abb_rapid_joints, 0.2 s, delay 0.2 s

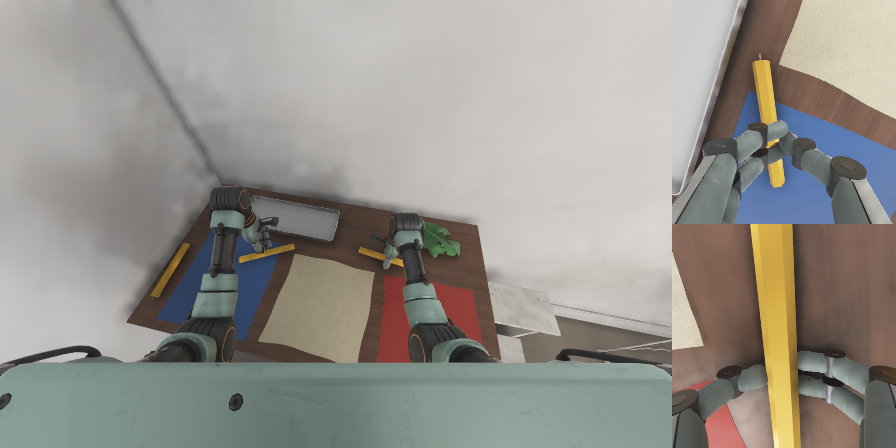R joints 13 -6 80 -4 -91 21, 503 -180 800, 1 3 -100, 94 -35 0, 20, tips 0 -21 129, 12 17 130, -12 17 130. L joints 15 4 96 10 -110 10, 503 240 902, 1 -10 -99, -99 -12 0, 0, tips 0 4 145, 12 -5 146, -12 -4 146. Torso joints 807. Base. Head 0 55. Camera 143 8 1558, 56 0 -83, 0 -100 1
T_ROB_R: MoveAbsJ [12.7,-6.3,80.0,-3.9,-91.2,21.5], vmax, fine, tool0;
T_ROB_R: g_MoveTo 20.5;
T_ROB_R: Set_thumb [0.0,-20.8,129.2];
T_ROB_R: Set_index [11.5,16.8,130.5];
T_ROB_R: Set_middle [-11.5,16.9,130.2];
T_ROB_L: MoveAbsJ [14.9,3.8,96.4,9.9,-109.9,9.6], vmax, fine, tool0;
T_ROB_L: g_MoveTo 0.0;
T_ROB_L: Set_thumb [0.0,4.1,144.7];
T_ROB_L: Set_index [11.5,-4.8,146.0];
T_ROB_L: Set_middle [-11.5,-4.3,146.5];
Set_torso [807.4];
Set_base [0.0,0.0,0.0];
Set_head [0.1,54.9];

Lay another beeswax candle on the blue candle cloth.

T_ROB_R: MoveAbsJ [12.7,-6.5,83.3,-4.1,-94.4,21.3], vmax, fine, tool0;
T_ROB_R: g_MoveTo 5.8;
T_ROB_R: Set_thumb [0.0,-18.6,127.9];
T_ROB_R: Set_index [11.5,14.2,129.5];
T_ROB_R: Set_middle [-11.5,15.0,130.0];
T_ROB_L: MoveAbsJ [14.8,3.9,96.4,9.9,-109.9,9.6], vmax, fine, tool0;
T_ROB_L: g_MoveTo 0.4;
T_ROB_L: Set_thumb [0.0,2.5,144.4];
T_ROB_L: Set_index [11.5,-3.1,145.1];
T_ROB_L: Set_middle [-11.5,-2.3,145.6];
